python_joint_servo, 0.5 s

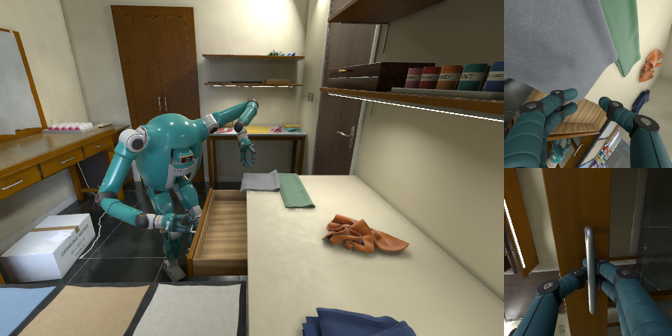R joints 19 35 -5 103 -66 30 -84, 518 -176 725, 68 73 -8, -5 -6 -100, 0, tips 0 0 143, 12 1 145, -12 3 144. L joints 166 100 -141 144 57 -46 -97, 475 223 916, 62 -22 -75, 77 0 64, 30, tips 0 24 146, 12 -23 147, -12 -23 146. Torso joints 363. Base. Camera 1329 -631 1347, -66 67 -36, 71 71 1
right.servo_j([0.337, 0.612, -0.085, 1.806, -1.148, 0.520, -1.469])
right.gripper.move(0.000)
right.move_thumb(0.000, 0.000, 0.143)
right.move_index(0.012, 0.001, 0.145)
right.move_middle(-0.012, 0.003, 0.144)
left.servo_j([2.905, 1.744, -2.467, 2.516, 0.992, -0.810, -1.687])
left.gripper.move(0.030)
left.move_thumb(0.000, 0.024, 0.146)
left.move_index(0.012, -0.023, 0.147)
left.move_middle(-0.012, -0.023, 0.146)
torso.move(0.363)
base.move(0.000, 0.000, 0.000)

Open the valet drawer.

right.servo_j([0.267, 0.615, -0.027, 1.834, -1.106, 0.569, -1.509])
right.move_thumb(0.000, 0.022, 0.127)
right.move_index(0.012, -0.018, 0.133)
right.move_middle(-0.012, -0.014, 0.134)
left.servo_j([2.905, 1.744, -2.466, 2.516, 0.992, -0.812, -1.686])
left.gripper.move(0.031)
left.move_thumb(0.000, 0.025, 0.146)
left.move_middle(-0.012, -0.023, 0.147)
